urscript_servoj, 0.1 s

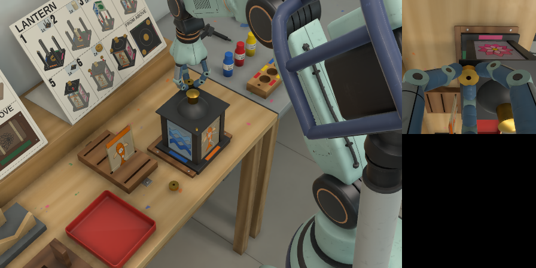R joints 35 24 90 6 58 -170, 420 -294 175, 0 0 -100, -68 74 0, 20, tips 0 -18 146, 16 9 146, -15 10 146. Torso joints 235. Base. Camera 59 656 1099, 22 -63 -74, -94 -33 0
servoj([0.6060, 0.4128, 1.5787, 0.1098, 1.0169, -2.9714])
rq_move(219)
set_thumb([0.000, -0.018, 0.146])
set_index([0.016, 0.009, 0.146])
set_middle([-0.015, 0.010, 0.146])
set_torso([0.235])
set_base([0.000, 0.000, 0.0000])

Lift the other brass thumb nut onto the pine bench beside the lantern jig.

servoj([0.6061, 0.4117, 1.5776, 0.1099, 1.0189, -2.9678])
rq_move(246)
set_thumb([0.000, -0.008, 0.141])
set_index([0.003, 0.000, 0.139])
set_middle([-0.004, 0.002, 0.140])
